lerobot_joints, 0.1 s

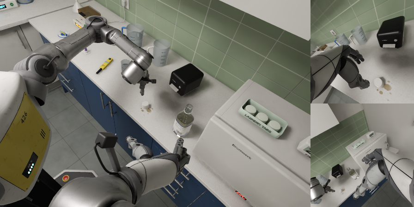R joints 71 61 -24 121 -95 75 -79, 492 -46 463, -4 81 -59, 99 -6 -14, 104, tips 9 -10 133, 25 112 135, 7 113 135, -11 113 131. L joints 37 79 -34 125 -129 116 -53, 468 432 139, 12 3 -99, -12 -99 -5, 67, tips 12 -9 134, 26 -93 136, 7 -93 135, -11 -43 71. Torso joints 808. Camera 453 -255 874, 8 62 -78, 100 -1 9
{"right_j1.pos": 71.4, "right_j2.pos": 61.3, "right_j3.pos": -24.1, "right_j4.pos": 121.0, "right_j5.pos": -95.2, "right_j6.pos": 75.2, "right_j7.pos": -78.8, "right_grip.pos": 100, "right_thumb_x.pos": 8.8, "right_thumb_y.pos": -9.9, "right_thumb_z.pos": 133.1, "right_index_x.pos": 24.9, "right_index_y.pos": 112.2, "right_index_z.pos": 134.9, "right_middle_x.pos": 6.5, "right_middle_y.pos": 112.7, "right_middle_z.pos": 135.3, "right_ring_x.pos": -11.4, "right_ring_y.pos": 113.1, "right_ring_z.pos": 131.4, "left_j1.pos": 37.1, "left_j2.pos": 79.1, "left_j3.pos": -34.4, "left_j4.pos": 125.5, "left_j5.pos": -129.3, "left_j6.pos": 115.8, "left_j7.pos": -52.7, "left_grip.pos": 65, "left_thumb_x.pos": 11.8, "left_thumb_y.pos": -9.3, "left_thumb_z.pos": 134.0, "left_index_x.pos": 25.7, "left_index_y.pos": -92.9, "left_index_z.pos": 135.6, "left_middle_x.pos": 6.9, "left_middle_y.pos": -92.7, "left_middle_z.pos": 135.3, "left_ring_x.pos": -10.9, "left_ring_y.pos": -43.0, "left_ring_z.pos": 71.1, "t1.pos": 807.8}

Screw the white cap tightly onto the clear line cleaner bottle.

{"right_j1.pos": 71.8, "right_j2.pos": 61.3, "right_j3.pos": -24.0, "right_j4.pos": 120.9, "right_j5.pos": -94.9, "right_j6.pos": 75.4, "right_j7.pos": -78.7, "right_grip.pos": 100, "right_thumb_x.pos": 8.8, "right_thumb_y.pos": -9.9, "right_thumb_z.pos": 133.1, "right_index_x.pos": 24.9, "right_index_y.pos": 112.2, "right_index_z.pos": 134.9, "right_middle_x.pos": 6.5, "right_middle_y.pos": 112.7, "right_middle_z.pos": 135.4, "right_ring_x.pos": -11.4, "right_ring_y.pos": 113.0, "right_ring_z.pos": 131.4, "left_j1.pos": 44.5, "left_j2.pos": 75.8, "left_j3.pos": -46.1, "left_j4.pos": 119.8, "left_j5.pos": -126.2, "left_j6.pos": 115.2, "left_j7.pos": -48.7, "left_grip.pos": 65, "left_thumb_x.pos": 11.6, "left_thumb_y.pos": -9.2, "left_thumb_z.pos": 133.9, "left_index_x.pos": 25.7, "left_index_y.pos": -92.7, "left_index_z.pos": 135.7, "left_middle_x.pos": 6.6, "left_middle_y.pos": -92.5, "left_middle_z.pos": 135.3, "left_ring_x.pos": -10.9, "left_ring_y.pos": -43.0, "left_ring_z.pos": 71.1, "t1.pos": 804.9}
